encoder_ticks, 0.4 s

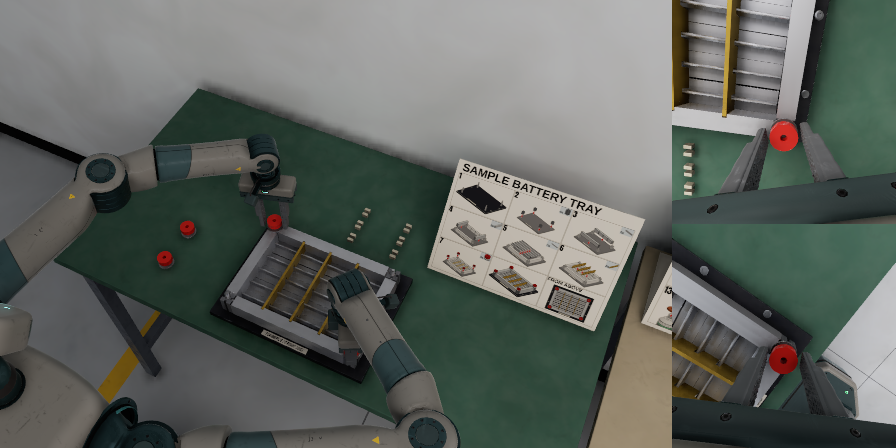R joints 93 66 -101 118 -93 82 -64, 508 -377 85, 0 0 -100, -90 -43 0, 47. L joints 91 -3 -103 47 -80 81 66, 741 -53 84, 0 0 -100, -27 96 0, 47. Torso joints 672. Base. Camera -57 -667 1455, 51 28 -81, 44 -90 -3
3106,2802,903,3393,991,2984,1324,47,3088,2010,876,2587,1135,2971,2795,47,672,0,0,2048

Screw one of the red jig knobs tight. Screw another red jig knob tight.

3099,2803,913,3394,986,2988,1283,33,3088,2010,877,2586,1134,2973,2833,34,672,0,0,2048
